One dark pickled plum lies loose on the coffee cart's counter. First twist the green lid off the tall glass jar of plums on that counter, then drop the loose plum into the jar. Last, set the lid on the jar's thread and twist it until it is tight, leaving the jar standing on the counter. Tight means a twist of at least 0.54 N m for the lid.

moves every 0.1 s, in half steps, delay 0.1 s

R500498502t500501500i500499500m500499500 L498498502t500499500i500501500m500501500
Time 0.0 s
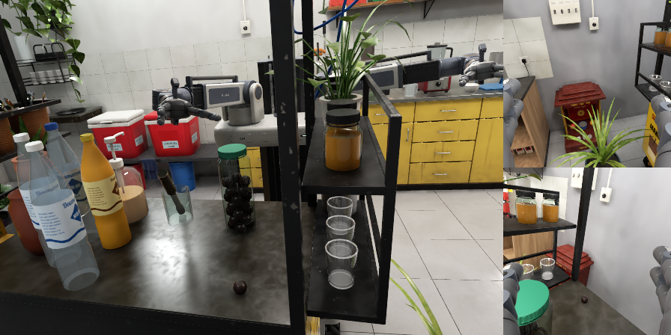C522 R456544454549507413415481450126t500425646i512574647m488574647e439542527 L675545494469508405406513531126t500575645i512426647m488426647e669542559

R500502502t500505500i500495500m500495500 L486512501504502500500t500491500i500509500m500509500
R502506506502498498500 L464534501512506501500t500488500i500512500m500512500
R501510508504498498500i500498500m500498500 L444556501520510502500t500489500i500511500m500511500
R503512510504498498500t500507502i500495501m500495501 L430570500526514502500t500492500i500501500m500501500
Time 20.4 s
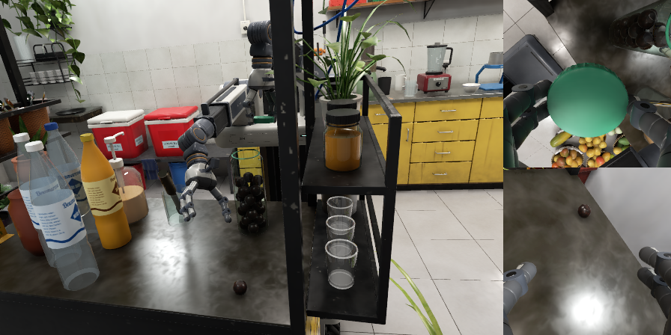C522 R464604427521562424431455444104t500439645i512560646m488560646e457563500 L503558492492599489427487433068t500544645i512459647m488459647e521509518

R553536414508514473500
R552540424508510475500
R539536437508508477500
R528530452506504480500
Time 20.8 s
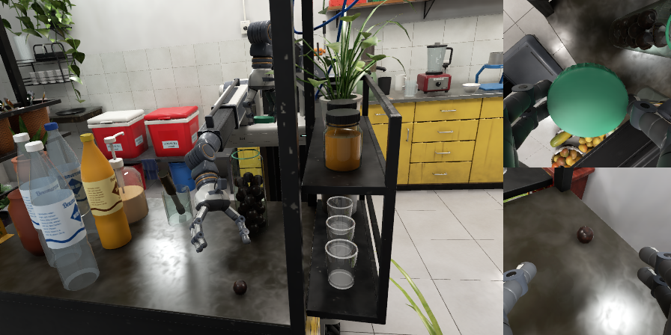C522 R474612409526562426419472449104t500439645i512560646m488560646e463569480 L503558492492599489427487433068t500544645i512459647m488459647e521509518

R514514475503502486500
R507502493
hold
hold
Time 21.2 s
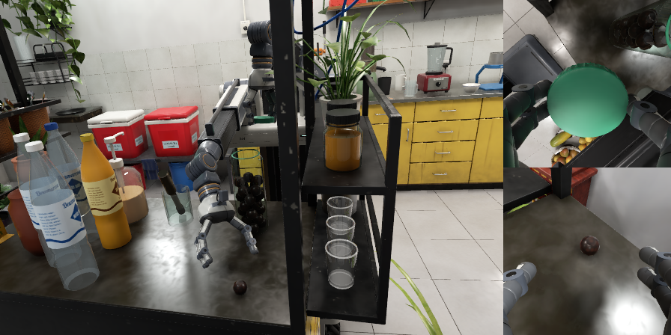C522 R477616404529562427416480450104t500439645i512560646m488560646e464573473 L503558492492599489427487433068t500544645i512459647m488459647e521509518

R503506492t500509500i500491500m500491500
R506516480t500513500i500487500m500487500
R508520475i500487500m500487500
R510518477t500507500i500487500m500487500
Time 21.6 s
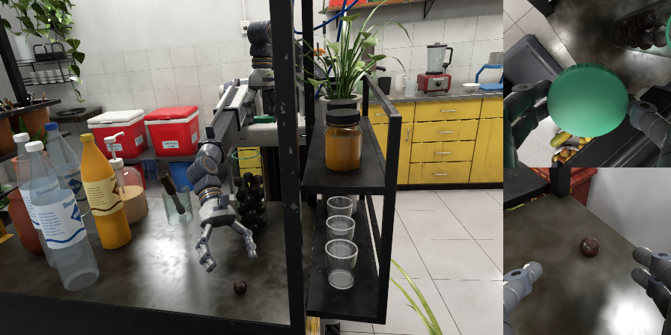C522 R478618401529562427416480449086t500448645i512551646m488551646e464575471 L503558492492599489427487433068t500544645i512459647m488459647e521509518

R510518477t500504500i500487500m500487500
R510518477t500504500i500488500m500488500
R510518475t500506500i500488500m500488500
R510518477t500508500i500495500m500495500
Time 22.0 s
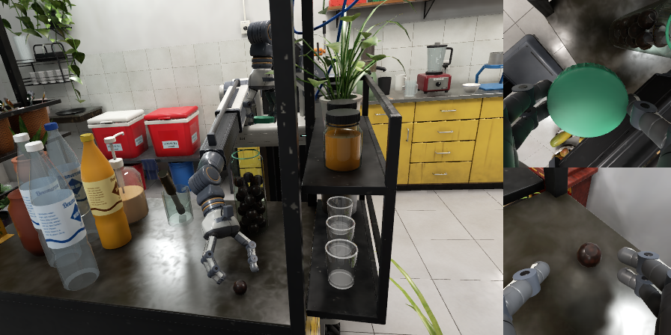C522 R480623396529562427416480449067t500453645i512537646m488537646e466579465 L503558492492599489427487433068t500544645i512459647m488459647e521509518

R510518479t500509500i500495500m500495500
R510514481t500512500m500497500
R507508489t500503500i500496500m500496500
Rt500512498i500488498m500488498
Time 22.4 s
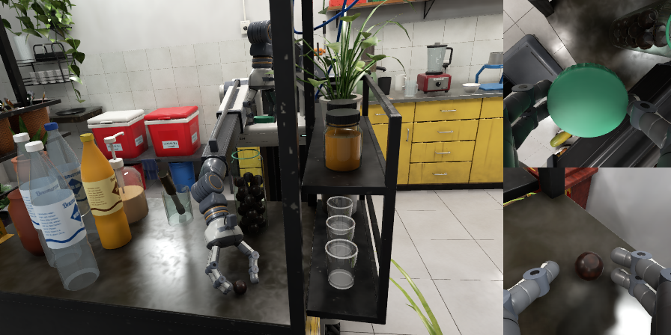C522 R482625392530562427416480449050t500465645i512531646m488532646e467582460 L503558492492599489427487433068t500544645i512459647m488459647e521509518

R500506500t500520495i500482496m500481496
Rt500521495i500484496m500483496
Rt500499502i500501502m500501502
R500496502t500494503m500505502
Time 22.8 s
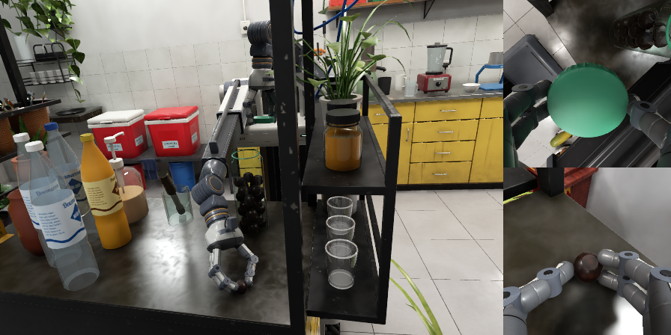C522 R481627391529562427416480449021t500479642i512518644m488518644e467583460 L503558492492599489427487433068t500544645i512459647m488459647e521509518

R500494504t500498502i500501501m500503502
Rt500502501i500497500m500498500
Rt500503500i500496499
Rt500503499m500496499
